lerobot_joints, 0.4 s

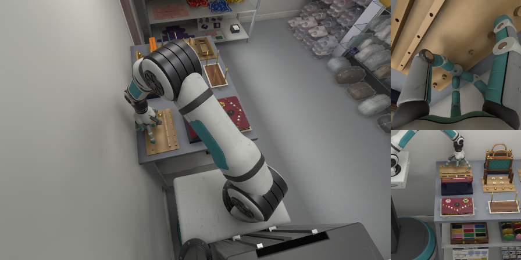R joints -34 47 94 0 38 -47, 531 319 26, 0 0 -100, 16 99 0, 22, tips 0 -20 133, 98 -32 140, 12 15 133, -11 15 133, -98 -32 140. Torso joints 755. Base. Head -12 60. Camera 8 176 824, 49 -10 -87, -21 -98 0
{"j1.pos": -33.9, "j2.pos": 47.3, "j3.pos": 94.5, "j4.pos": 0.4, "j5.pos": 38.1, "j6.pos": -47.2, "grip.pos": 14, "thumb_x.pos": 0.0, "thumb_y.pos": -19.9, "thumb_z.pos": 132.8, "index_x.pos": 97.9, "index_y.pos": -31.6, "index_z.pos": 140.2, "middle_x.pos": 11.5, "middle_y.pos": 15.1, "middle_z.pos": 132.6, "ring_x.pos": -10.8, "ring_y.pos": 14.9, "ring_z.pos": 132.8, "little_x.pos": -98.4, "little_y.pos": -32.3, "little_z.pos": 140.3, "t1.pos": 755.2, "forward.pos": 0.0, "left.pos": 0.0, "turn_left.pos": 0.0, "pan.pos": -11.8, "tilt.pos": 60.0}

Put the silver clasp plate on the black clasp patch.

{"j1.pos": -31.9, "j2.pos": 38.2, "j3.pos": 99.2, "j4.pos": 0.3, "j5.pos": 42.4, "j6.pos": -48.7, "grip.pos": 4, "thumb_x.pos": 0.0, "thumb_y.pos": -17.7, "thumb_z.pos": 130.5, "index_x.pos": 96.9, "index_y.pos": -31.6, "index_z.pos": 141.2, "middle_x.pos": 10.1, "middle_y.pos": 13.9, "middle_z.pos": 131.0, "ring_x.pos": -9.5, "ring_y.pos": 12.8, "ring_z.pos": 131.2, "little_x.pos": -98.0, "little_y.pos": -32.2, "little_z.pos": 140.6, "t1.pos": 755.3, "forward.pos": 0.2, "left.pos": 0.0, "turn_left.pos": 0.0, "pan.pos": -11.8, "tilt.pos": 60.0}
